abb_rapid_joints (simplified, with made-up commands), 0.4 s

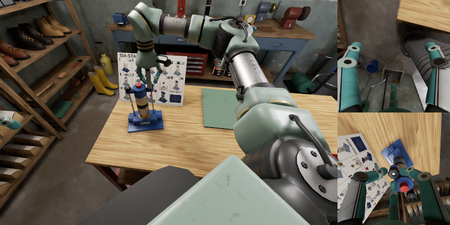R joints 101 41 -93 84 -122 116 95, 558 -268 272, 0 0 -100, 2 100 0, 32, tips 0 -25 147, 20 12 147, -20 12 147. L joints 119 44 -93 106 -109 125 -70, 438 216 395, 0 0 -100, 0 -100 0, 142, tips 0 82 147, 71 -41 147, -71 -41 147. Torso joints 427. Base. Head -35 48. Camera 92 -45 641, 55 -38 -74, -57 -82 0
T_ROB_R: MoveAbsJ [100.5,41.2,-93.0,84.2,-121.5,116.1,95.3], v10, fine, tool0;
T_ROB_R: g_MoveTo 31.9;
T_ROB_R: Set_thumb [0.0,-24.6,146.9];
T_ROB_R: Set_index [20.4,11.9,146.7];
T_ROB_R: Set_middle [-20.5,12.1,146.5];
T_ROB_L: MoveAbsJ [119.4,43.7,-93.2,105.9,-108.7,125.1,-70.0], v10, fine, tool0;
T_ROB_L: g_MoveTo 142.1;
T_ROB_L: Set_thumb [0.0,82.0,146.6];
T_ROB_L: Set_index [71.1,-41.0,146.5];
T_ROB_L: Set_middle [-71.1,-41.0,146.5];
Set_torso [427.2];
Set_base [0.0,0.0,0.0];
Set_head [-34.7,47.9];

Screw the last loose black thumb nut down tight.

T_ROB_R: MoveAbsJ [104.9,40.9,-100.5,84.2,-114.5,110.1,33.2], v80, fine, tool0;
T_ROB_R: g_MoveTo 31.5;
T_ROB_R: Set_thumb [0.0,-24.0,146.9];
T_ROB_R: Set_index [20.4,11.8,146.6];
T_ROB_R: Set_middle [-20.1,11.6,146.5];
Set_base [0.1,0.1,0.0];
